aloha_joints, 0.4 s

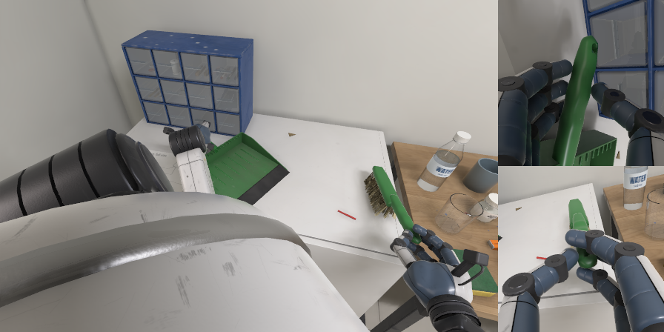R joints 104 -3 34 105 -25 62 65, 549 133 886, 66 71 -24, 70 -70 -14, 16, tips 0 -12 143, 23 -5 141, 0 22 147, -23 0 144. L joints 19 0 -108 114 1 64 -40, 321 727 839, 38 73 -57, 61 27 75, 22, tips 0 20 144, 23 -18 146, 0 -20 146, -23 -12 146. Torso joints 202. Camera 120 71 1348, 36 63 -69, 86 -50 0
[0.333, 0.002, -1.886, 1.991, 0.009, 1.120, -0.700, 0.18, 0.000, 0.020, 0.144, 0.023, -0.018, 0.146, 0.000, -0.020, 0.146, -0.023, -0.012, 0.146, 1.821, -0.047, 0.601, 1.836, -0.435, 1.082, 1.131, 0.13, 0.000, -0.012, 0.143, 0.023, -0.005, 0.141, 0.000, 0.022, 0.147, -0.023, 0.000, 0.144, 0.202]

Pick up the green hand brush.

[0.331, -0.001, -1.882, 1.992, 0.021, 1.110, -0.700, 0.06, 0.000, 0.013, 0.142, 0.023, -0.014, 0.145, 0.000, -0.015, 0.145, -0.023, -0.007, 0.144, 1.792, -0.078, 0.631, 1.611, -0.607, 0.841, 1.269, 0.01, 0.000, 0.005, 0.135, 0.023, -0.005, 0.141, 0.000, -0.002, 0.138, -0.023, -0.003, 0.143, 0.202]
